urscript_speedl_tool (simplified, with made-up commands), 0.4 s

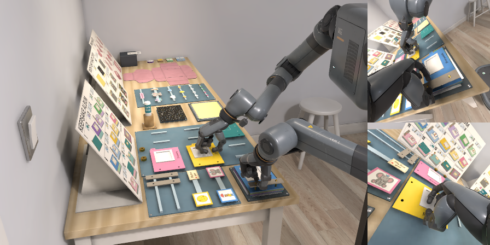R 72 641 1123, -3 100 1, -100 -3 0, 4, tips 17 32 107, 25 61 109, 6 44 75, -13 40 66. L 195 616 883, 1 100 -2, 37 -2 -93, 7, tips 17 -29 108, 25 -61 109, 6 -45 64, -13 -42 57. Base. Camera 649, -1 42 91, 100 3 0

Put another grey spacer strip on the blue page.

right: speedl(in_tool([0.000, 0.000, 0.000, 0.00, 0.00, 0.00]), a=5)
right: rq_move(255)
right: set_thumb([-0.001, 0.011, 0.001])
right: set_index([0.000, -0.016, 0.000])
right: set_middle([0.000, 0.000, 0.000])
right: set_ring([0.000, 0.000, 0.000])
left: speedl(in_tool([0.001, 0.000, 0.027, 0.00, 0.00, 0.00]), a=5)
left: rq_move(255)
left: set_thumb([0.000, 0.000, 0.000])
left: set_index([0.000, 0.000, 0.000])
left: set_middle([0.000, 0.000, 0.000])
left: set_ring([0.000, 0.000, 0.000])
set_base([0.000, 0.000, 0.000])
